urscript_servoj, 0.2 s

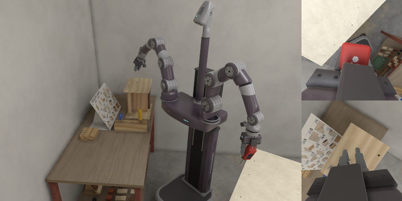R joints 103 21 13 87 11 30 -19, -37 -705 1186, -2 -49 -87, -100 4 0, 22. L joints 84 -3 44 108 0 31 -34, 93 484 1046, 0 -1 -100, 77 -64 0, 46. Torso joints 807. Base. Camera 1185 943 1908, -57 -68 -45, -76 64 0
servoj([1.8035, 0.3715, 0.2262, 1.5245, 0.1981, 0.5266, -0.3352]) # right
rq_move(195) # right
servoj([1.4718, -0.0524, 0.7693, 1.8767, 0.0048, 0.5485, -0.5967]) # left
rq_move(131) # left
set_torso([0.807])
set_base([0.000, 0.000, 0.0000])

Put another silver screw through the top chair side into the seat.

servoj([1.8031, 0.3690, 0.2270, 1.5277, 0.1978, 0.5245, -0.3346]) # right
servoj([1.4713, -0.0527, 0.7681, 1.8755, 0.0058, 0.5501, -0.5958]) # left
rq_move(158) # left
set_base([0.000, 0.000, -0.0001])
